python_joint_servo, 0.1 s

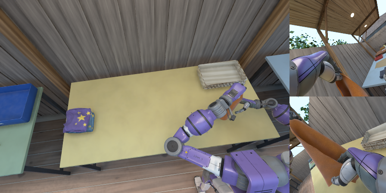R joints 54 45 -42 100 121 -44 7, 449 -26 952, -43 87 -26, 90 44 0, 36, tips 15 22 125, 21 73 126, 4 73 125, -12 73 122. L joints 81 57 -45 132 54 -23 29, 477 22 1181, 47 -67 -57, -33 47 -82, 0, tips 16 -39 125, 21 -50 126, 4 -53 126, -12 -47 121. Torso joints 429. Base. Camera 78 571 1943, 49 -1 -87, -12 -99 -6
right.servo_j([0.943, 0.779, -0.735, 1.749, 2.112, -0.766, 0.125])
right.gripper.move(0.036)
right.move_thumb(0.015, 0.022, 0.125)
right.move_index(0.021, 0.073, 0.126)
right.move_middle(0.004, 0.073, 0.125)
right.move_ring(-0.012, 0.073, 0.122)
left.servo_j([1.408, 0.999, -0.790, 2.304, 0.941, -0.404, 0.498])
left.gripper.move(0.000)
left.move_thumb(0.016, -0.039, 0.125)
left.move_index(0.021, -0.050, 0.126)
left.move_middle(0.004, -0.053, 0.126)
left.move_ring(-0.012, -0.047, 0.121)
torso.move(0.429)
base.move(0.000, 0.000, 0.000)

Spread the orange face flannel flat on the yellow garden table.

right.move_thumb(0.015, 0.021, 0.125)
right.move_index(0.021, 0.073, 0.125)
left.move_thumb(0.020, -0.075, 0.106)
left.move_index(0.019, -0.029, 0.115)
left.move_middle(0.005, -0.042, 0.120)
left.move_ring(-0.012, -0.046, 0.121)
